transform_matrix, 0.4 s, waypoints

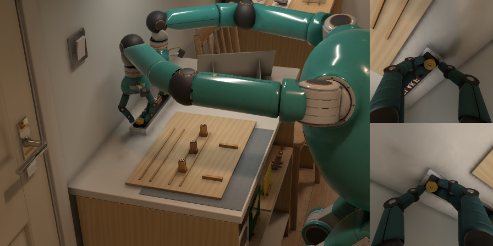R 652 -143 52, -1 -1 -100, -58 82 0, 26, tips 0 -22 145, 12 21 146, -12 21 147. L 651 66 52, 0 0 -100, 78 63 0, 26, tips 0 22 145, 12 -21 147, -12 -21 146. Base. Camera -64 1550 943, 31 -82 -49, -94 -33 -4
right matrix: -0.817 -0.577 -0.010 0.652 -0.577 0.817 -0.012 -0.143 0.015 -0.004 -1.000 0.052; gripper: 0.026; thumb: 0.000 -0.022 0.145; index: 0.012 0.021 0.146; middle: -0.012 0.021 0.147
left matrix: -0.630 0.777 0.004 0.651 0.777 0.630 -0.002 0.066 -0.005 0.002 -1.000 0.052; gripper: 0.026; thumb: 0.000 0.022 0.145; index: 0.012 -0.021 0.147; middle: -0.012 -0.021 0.146
base: 0.000 0.000 0.000

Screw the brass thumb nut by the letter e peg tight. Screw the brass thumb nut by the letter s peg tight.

right matrix: -0.014 -1.000 -0.006 0.653 -1.000 0.014 -0.015 -0.142 0.016 0.006 -1.000 0.052; thumb: 0.000 -0.022 0.146
left matrix: -0.998 -0.056 -0.001 0.647 -0.056 0.998 -0.003 0.067 0.002 -0.003 -1.000 0.052; thumb: 0.000 0.022 0.146
